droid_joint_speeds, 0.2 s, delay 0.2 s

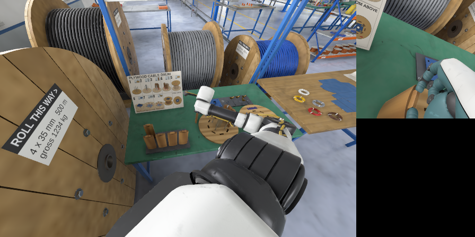R joints -16 61 110 22 -74 79, 380 -529 968, 1 3 -100, 58 -82 -2, 14, tips 17 26 107, 18 66 108, 6 45 63, -10 42 56, -22 42 51. Torso joints 450. Base. Head -41 51. Camera 47 -56 1546, 47 -41 -78, -66 -76 0

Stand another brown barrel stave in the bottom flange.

[0.46, -0.17, -0.58, -0.08, -0.56, 0.54, 1.00, 0.000, 0.000, 0.000, 0.000, 0.000, 0.000, 0.000, 0.000, 0.000, 0.000, 0.000, 0.000, 0.000, 0.000, 0.000, 0.000, 0.000, 0.000, 0.00, 0.00, 0.00]
